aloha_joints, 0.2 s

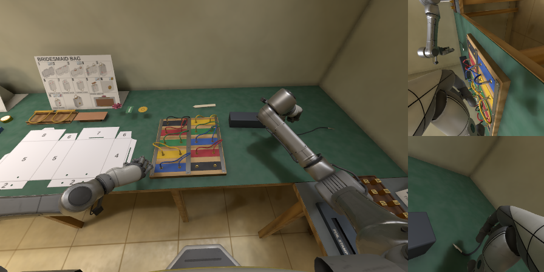R joints 31 34 -25 94 -2 -105 77, 670 -424 92, 2 -16 -99, 52 -84 14, 20, tips 16 25 122, 17 76 124, 7 47 80, -11 43 71. L joints 37 81 -91 127 -63 -35 55, 480 244 82, 87 9 -49, -10 99 0, 20, tips 15 -25 123, 17 -76 124, 7 -47 80, -11 -44 71. Torso joints 733. Base. Head -2 49. Camera 133 -3 629, 66 -3 -75, -4 -100 0
[0.639, 1.414, -1.597, 2.208, -1.092, -0.605, 0.955, 0.19, 0.015, -0.025, 0.123, 0.017, -0.076, 0.124, 0.007, -0.047, 0.080, -0.011, -0.044, 0.071, 0.540, 0.597, -0.429, 1.640, -0.040, -1.830, 1.347, 0.20, 0.016, 0.025, 0.122, 0.017, 0.076, 0.124, 0.007, 0.047, 0.080, -0.011, 0.043, 0.071, 0.733, 0.000, 0.000, 0.000, -0.040, 0.848]

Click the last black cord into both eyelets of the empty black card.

[0.639, 1.414, -1.597, 2.208, -1.092, -0.605, 0.955, 0.19, 0.016, -0.025, 0.123, 0.017, -0.076, 0.124, 0.007, -0.047, 0.080, -0.011, -0.044, 0.071, 0.553, 0.582, -0.364, 1.491, -0.001, -1.758, 1.399, 0.19, 0.016, 0.025, 0.122, 0.017, 0.077, 0.123, 0.006, 0.048, 0.079, -0.011, 0.043, 0.071, 0.733, 0.000, 0.000, 0.000, -0.041, 0.848]
